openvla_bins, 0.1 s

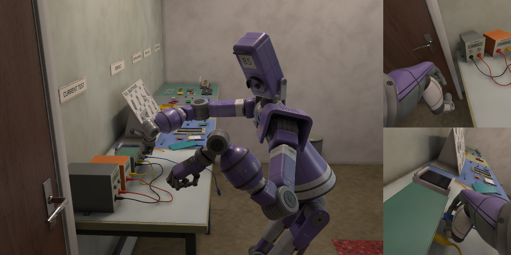R -246 160 1870, -25 94 24, 9 -22 97, 3, tips 13 34 106, 18 59 108, 7 45 63, -10 43 56. L -29 205 1256, -4 83 55, 98 -7 16, 12, tips 17 -28 107, 17 -66 107, 6 -44 74, -10 -40 66. Base. Camera 1667, -2 -96 -29

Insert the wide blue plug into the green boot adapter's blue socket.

128 128 128 128 128 128 0 127 122 130 127 134 131 128 128 128 128 128 128 128 128 128 128 128 128 32 128 128 128 128 128 128 128 128 128 128 128 128 128 128 128
